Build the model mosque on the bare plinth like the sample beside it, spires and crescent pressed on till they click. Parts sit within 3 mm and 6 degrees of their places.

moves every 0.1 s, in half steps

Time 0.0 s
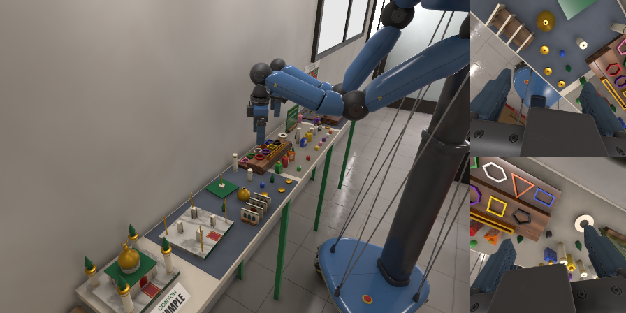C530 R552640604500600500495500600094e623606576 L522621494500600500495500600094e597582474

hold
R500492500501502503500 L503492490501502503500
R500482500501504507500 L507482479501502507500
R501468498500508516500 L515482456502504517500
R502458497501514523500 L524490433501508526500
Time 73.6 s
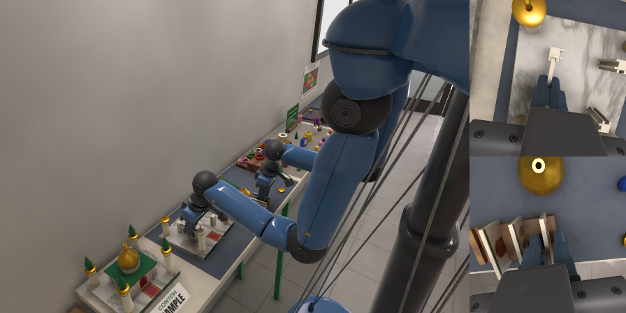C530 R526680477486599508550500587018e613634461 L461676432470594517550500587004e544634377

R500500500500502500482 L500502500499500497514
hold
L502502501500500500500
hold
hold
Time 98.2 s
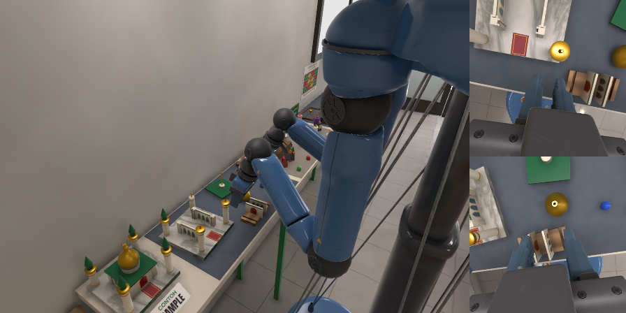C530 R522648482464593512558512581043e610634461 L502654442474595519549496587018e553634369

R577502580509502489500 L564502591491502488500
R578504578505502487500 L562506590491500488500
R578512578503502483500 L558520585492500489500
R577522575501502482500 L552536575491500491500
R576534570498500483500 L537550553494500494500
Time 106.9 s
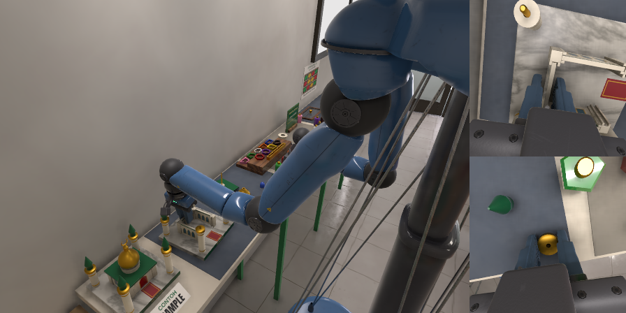C530 R559687517486598510559500581027e620633451 L457678446508598515587500450018e519625393

hold
R500490500 L501488498
R498470499 L500468500
R493446496 L498442499502494501519
R483420493 L497418496505482503500
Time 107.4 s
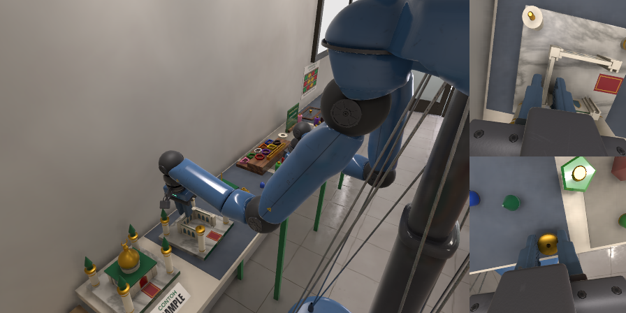C530 R558678517486598510559500581027e620634452 L457668446507598517589502454018e519625393

R468412484 L494410490509472505500
R451418473 L490416481510468506500
R433434465498500499500 L487428470512466507500
R419452460 L485438462514466508500
R412468457 L482450454512468507500
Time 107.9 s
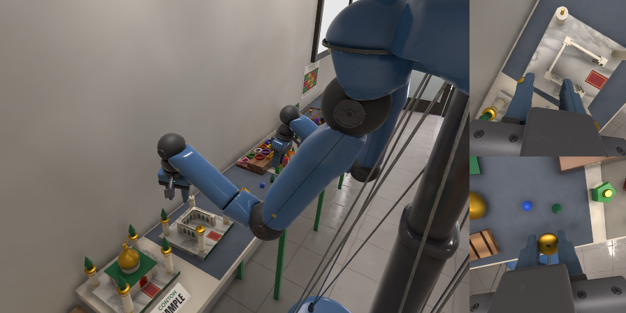C530 R541659508487599510559500580027e611634461 L454647439493596528598512484037e521627389

R409480454 L482464446512468507500
R407490453 L482474442512466507500
R407496453 L487480438511464504500
R407498453 L491486433510464503500
R407500453500500500500 L493494430508464502500
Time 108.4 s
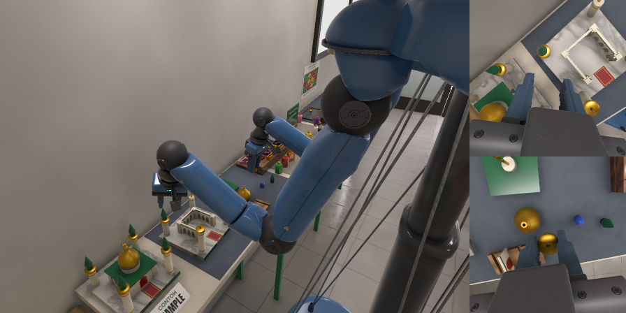C530 R518657497487599510559500580027e594633467 L450642423479592533598516515037e526630381

R407500453 L497498427507466499500
R407500453 L503500424505466496500
R407500453 L508502420504464493500
R406500455 L514502418504464493500
R406498455 L517506416503464490500
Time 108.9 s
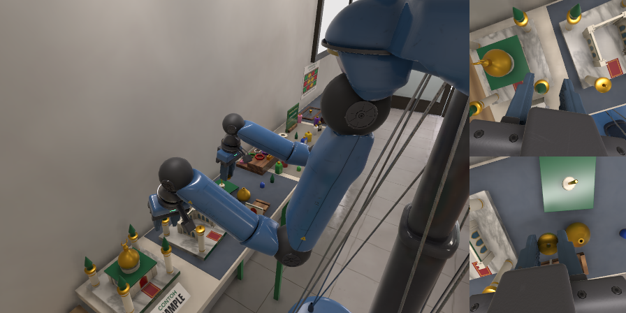C530 R489658482487599510560499580027e574626467 L452642400472591529586510550037e534632374

R409498454 L522514416501464489500
R409500454 L523528419500466488500
R411500455 L522544423501468489500
R419498460 L519554437500470491500
R433498467 L514558459499474493500
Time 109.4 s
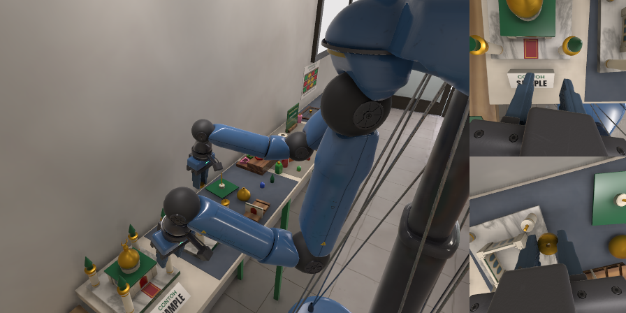C530 R465657470487599510560499580027e553613463 L457653380473594522567502575037e543634371

R451500477 L509550480500480496500
R467500486 L504536493501486498500
R481500494 L501520498500492500500
L500508500
hold
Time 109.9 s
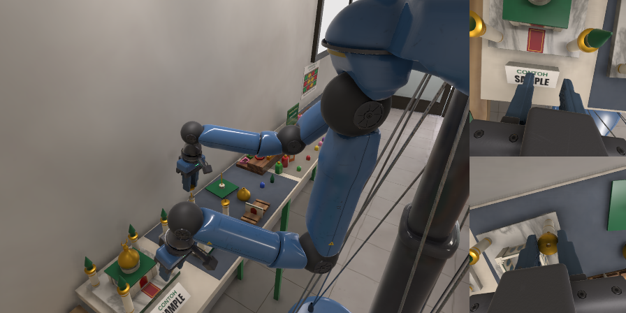C530 R459658467487599510559500580027e546607461 L458660378472594520559500580037e548634371

hold
hold
R501512498
R501524498499502502500
R501520498
R502512501
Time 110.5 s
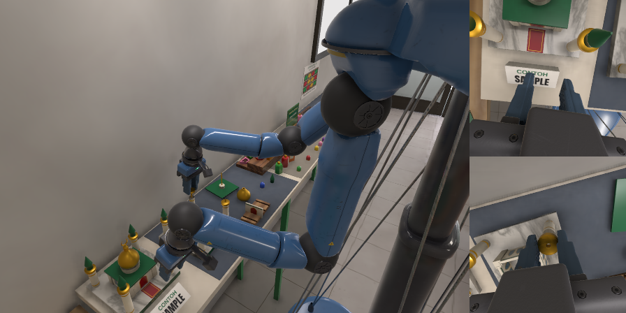C530 R459661467486599510560500580027e547607461 L458660378472594520560500580037e548634371

R500508500
R500506500
R500506500
R500508500
hold
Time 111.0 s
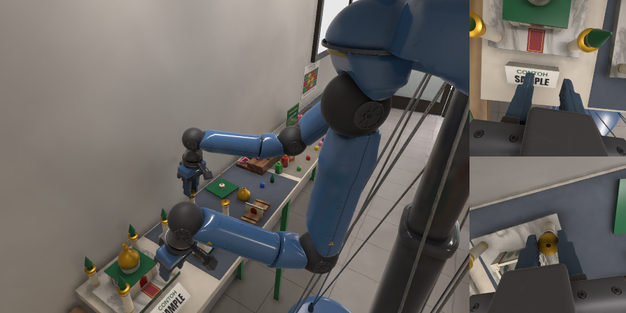C530 R459663467486599510560500580027e547608461 L458660378472594520560500580037e548634371

hold
hold
R502510501
R502520501
R500518500
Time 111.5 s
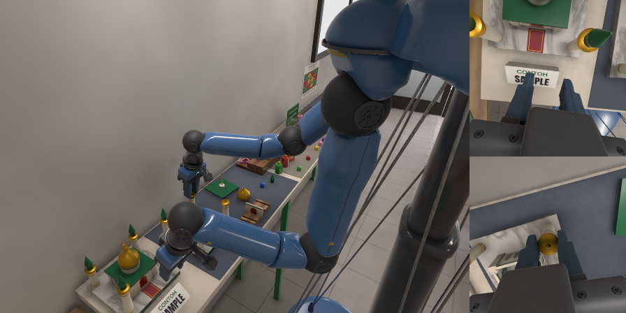C530 R459666467486599510560500580027e547608461 L458660378472594520560500580037e548634371

R500510500500500500516
R500504500
hold
hold
hold
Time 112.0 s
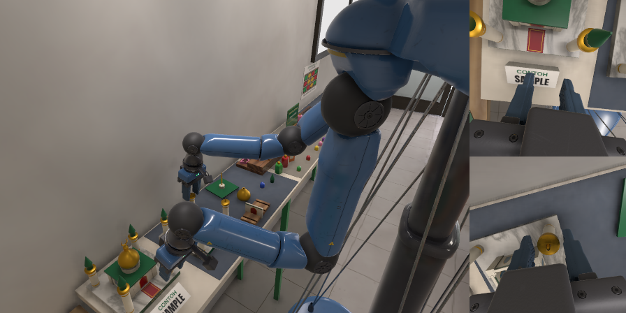C530 R459667467486599510560500580043e547607461 L458660378472594520560500580037e548634371

hold
R500496500
R500478500
R505458498500500500475
R531448497500498500500
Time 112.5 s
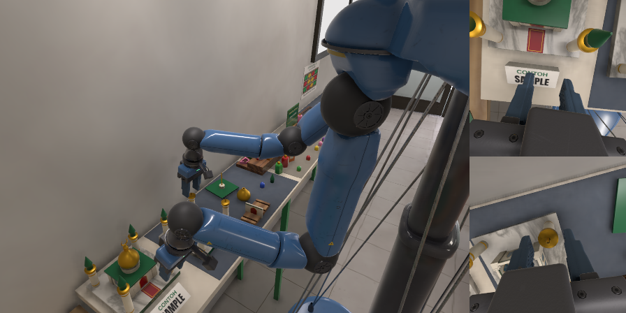C530 R459663467486599510560501580043e547608461 L458660378472594520560500580037e548634371

R563448494500496500500
R589466492500494500500 L503498499
R606488491501494498500
R613500490501494498500
R612502489501494498500
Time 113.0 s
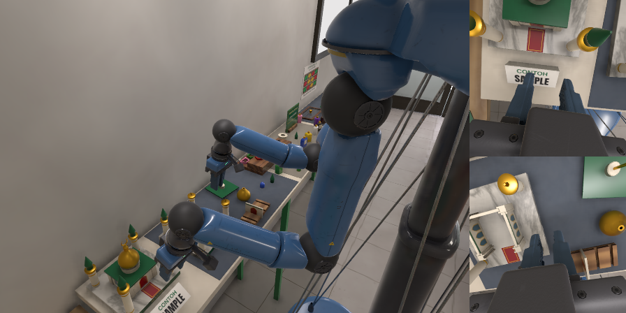C530 R486655464485598509556501583018e568623460 L458660378472594520560500580037e548634371

R611502491499494497500
R611504491499494497500
R606518491501494498500
R596532492501494498500
R570546493
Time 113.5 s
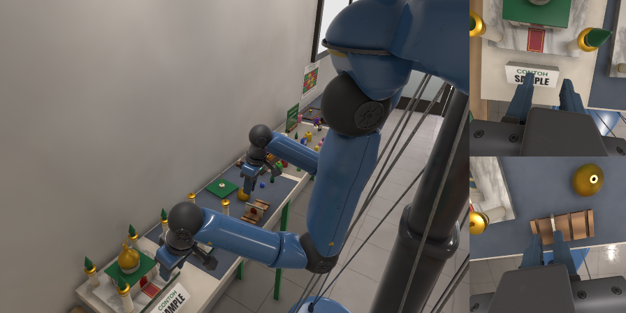C530 R514660462485599509551500586018e594633460 L458660378472594520560500580037e548634371

R541554496499498497500
R520546497499498497500
R507530499500498500500
R502516501
hold
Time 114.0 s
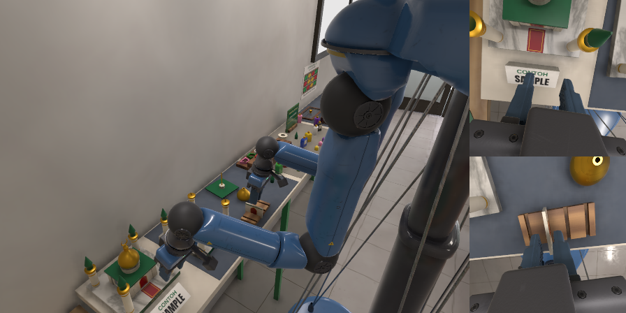C530 R518669462486599508550500587018e603634461 L458660378472594520560500580037e548634371

hold
hold
R498512499
R498528499502502501500
R500538500
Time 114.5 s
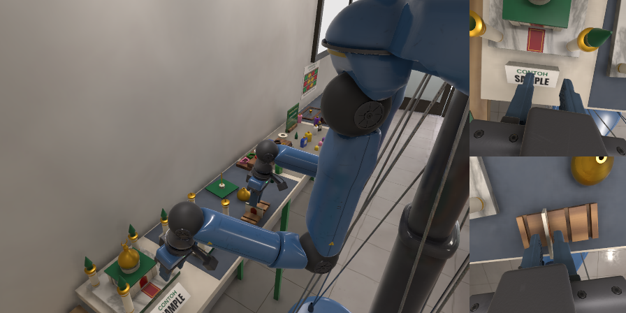C530 R518672461486599509550499586018e604634461 L458660378472594520560500580037e548634371

R500540500
R500530500499500502500
R500518500
R500508500
hold
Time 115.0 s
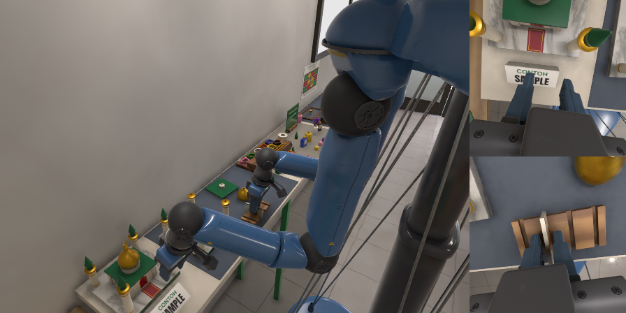C530 R518679461485598509550500586018e605634461 L458660378472594520560500580037e548634371

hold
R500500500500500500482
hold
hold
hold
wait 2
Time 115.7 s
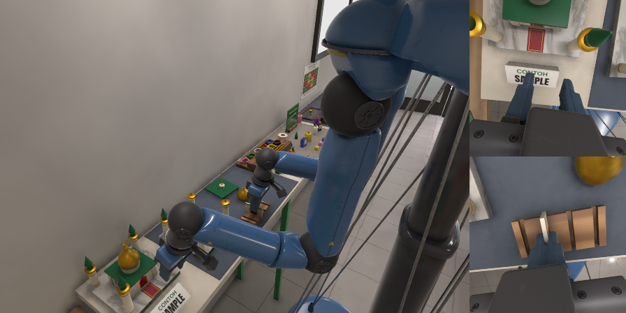C530 R518679462485598509550500586004e605634461 L458660378472594520560500580037e548634371

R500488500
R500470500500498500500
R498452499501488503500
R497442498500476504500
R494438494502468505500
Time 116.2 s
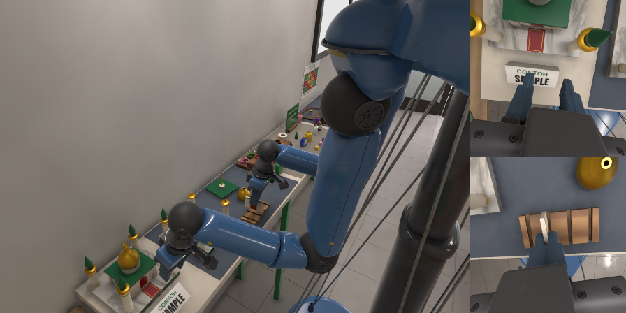C530 R517670461482598507542501591005e605634461 L458660378472594520560500580037e548634371

R490440494501466507500
R486444492502466508500
R483448490502466508500
R480452487502464508500
R476456486502464508500
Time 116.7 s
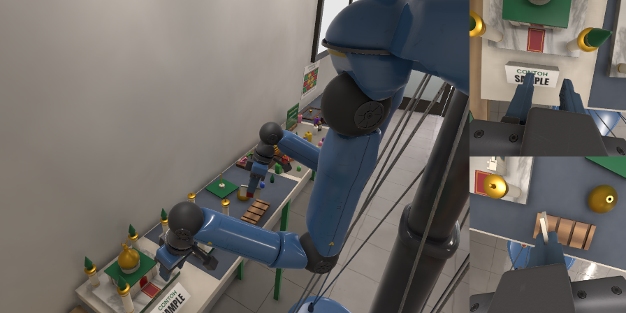C530 R514656459474597502513501599004e600634461 L458660378472594520560500580037e548634371

R472460484503466506500
R469466482504466505500
R464472478503464504500
R463478477503464502500
R461484476504464500500
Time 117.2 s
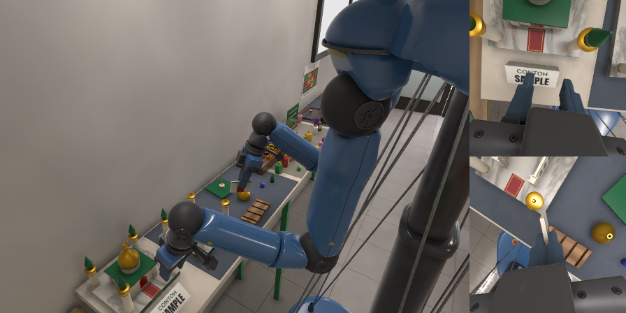C530 R505647454470595496479498598004e590632460 L458660378472594520560501580037e548634371

R460490473504464500500
R459494475504466497500
R461498476505466496500
R462500474503466495500
R460500473504466493500
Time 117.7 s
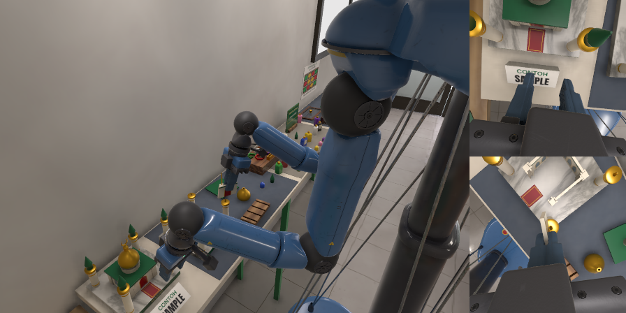C530 R494645447475596490448495585004e577627458 L458660378472594520560501580037e548634371

R457498474504464493500
R457500474502466492500
R456500473502466492500
R452502471504466493500
R457518471503470495500
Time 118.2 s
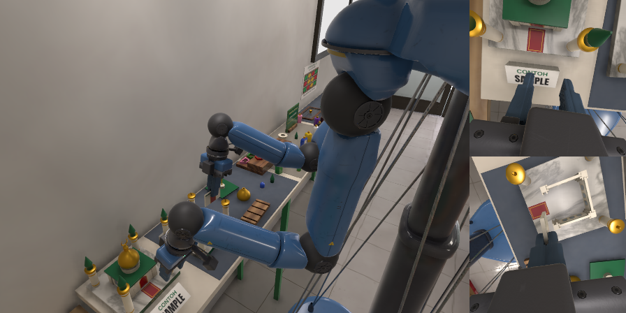C530 R480645439488598487420498560004e561619455 L458660378472594520560501580037e548634371

R468544480500476496500
R483562490499484497500
R495566497
R500554500
R502538501
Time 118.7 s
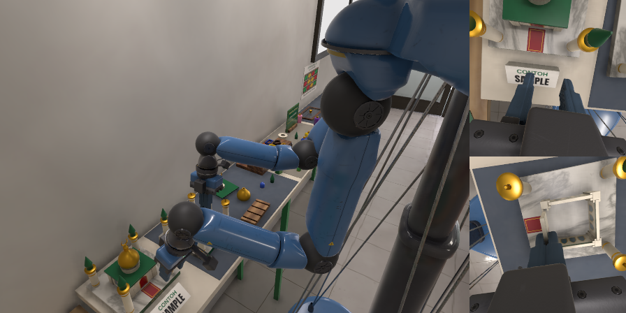C530 R475660436492599485413500549004e558617454 L458660378472594520560500580037e548634371

R502522501
R502508501 L500500500
hold
hold
hold
R500504500
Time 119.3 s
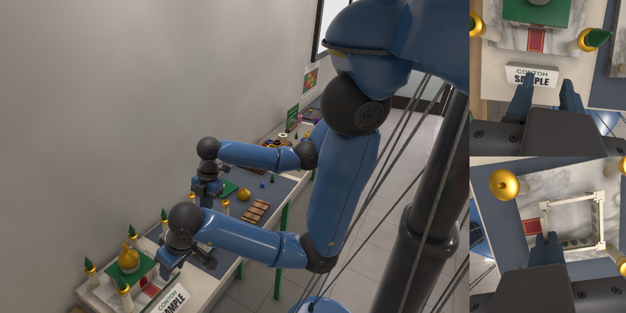C530 R476663436492599486413500550004e559617454 L458660378472594520560500580037e548634371

R498508499499500502500
R499510497
R500510500
R502508501
R500506500
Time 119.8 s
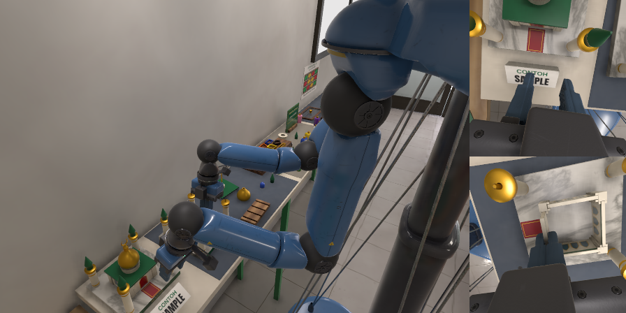C530 R476666436491598485413500550004e560618455 L458660378472594520560500580037e548634371

R500506500
R500506500
hold
R500502500
hold
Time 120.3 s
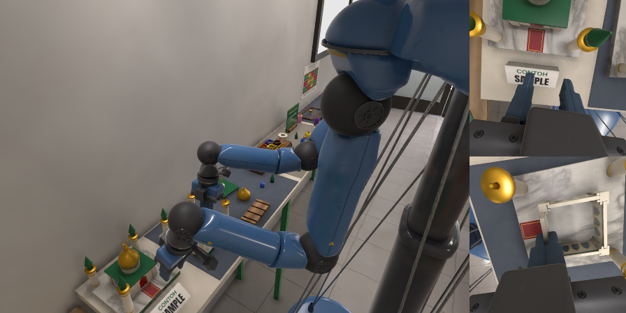C530 R475667436491598485413500550004e560618455 L458660378472594520560500580037e548634371

hold
R500516500
R500534500
R500542500
R500540500
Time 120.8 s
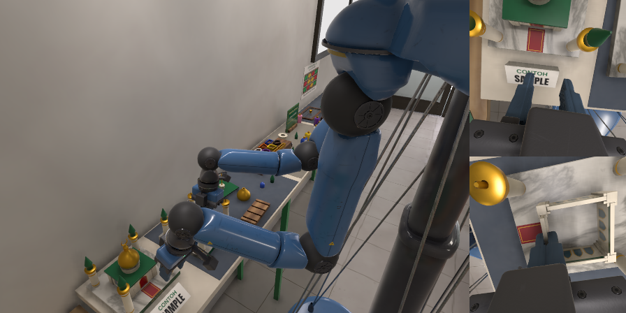C530 R475673436491598485413500550004e560618455 L458660378472594520560500580037e548634371

R500528500
R500514500500500500514
hold
hold
hold
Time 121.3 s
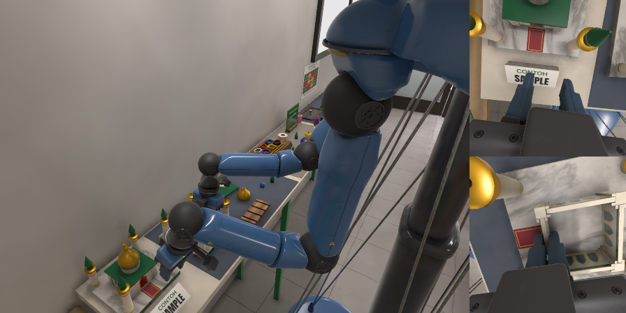C530 R475677436491598485413500550015e560618455 L458660378472594520560501580037e548634371

hold
hold
R503494499 L502494501
R503478499 L501478503
R502458501500502500516 L501458510
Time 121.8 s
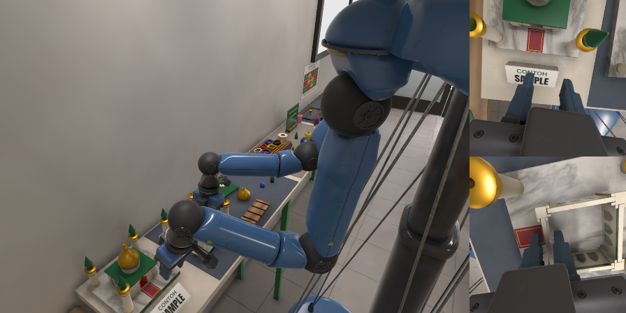C530 R476675436491598485413500550018e560618455 L458658378472594520560501580037e548634371

R503432506501512503500 L508442534
R508412514500522504500 L513436562
R524412532498528503500 L518452586
R538424551497532505500 L522474600
R548448561498534508500 L524490605
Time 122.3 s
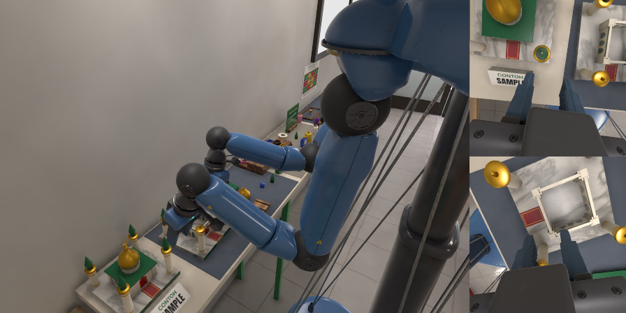C530 R480654442484598487425497566034e565622457 L462645396472594520560501580037e544634373

R553466569498536508500 L523496607
R555482570498536508500 L523500607
R553492569499536506500 L522500604
R552498568499536506500 L522500604
R552500568497536505500 L521500606
